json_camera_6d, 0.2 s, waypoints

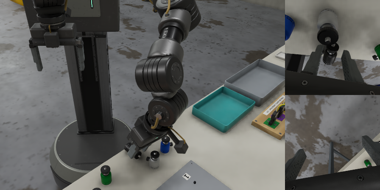R -237 -85 732, -2 82 58, 100 -2 6, 110. L -13 157 717, -34 64 69, -73 27 -62, 38. Camera 576, 2 -82 -58
{"right": {"position": [-0.237, -0.085, 0.732], "rotation": [-0.063, -0.578, 0.814, 0.998, -0.020, 0.062], "gripper": 0.110}, "left": {"position": [-0.013, 0.157, 0.717], "rotation": [0.584, 0.719, -0.376, -0.735, 0.272, -0.621], "gripper": 0.038}}

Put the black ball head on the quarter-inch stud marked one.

{"right": {"position": [-0.237, -0.085, 0.733], "rotation": [-0.063, -0.577, 0.814, 0.998, -0.021, 0.063], "gripper": 0.110}, "left": {"position": [-0.013, 0.167, 0.724], "rotation": [0.586, 0.717, -0.378, -0.734, 0.272, -0.622], "gripper": 0.038}}
